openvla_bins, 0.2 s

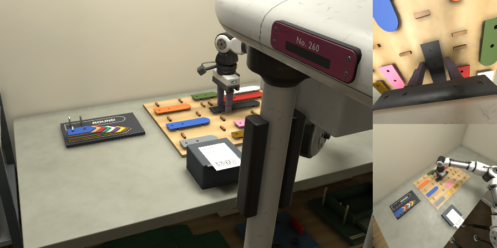R 131 -64 1424, -1 89 45, -38 -42 83, 50. Base. Camera 620, 1 -89 -45

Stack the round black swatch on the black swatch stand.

128 128 128 128 128 128 69 128 128 128
